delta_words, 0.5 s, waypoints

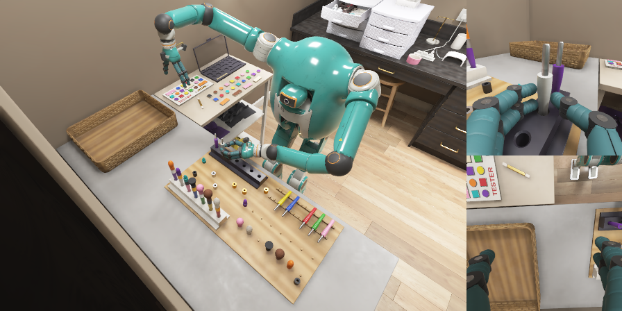R -277 642 1014, 0 100 0, 74 0 -67, 126, tips 0 -75 146, 12 74 147, -12 74 147. L -62 884 791, -96 14 25, 25 1 97, 16, tips 0 17 145, 12 -18 146, -12 -16 146. Base. Camera 955, -2 76 64, 100 2 0

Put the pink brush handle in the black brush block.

Ri500500500m500500500 L right 10 up 5 near 2 tipaway 0 open 7t500504500i500498500m500496500 B500500500
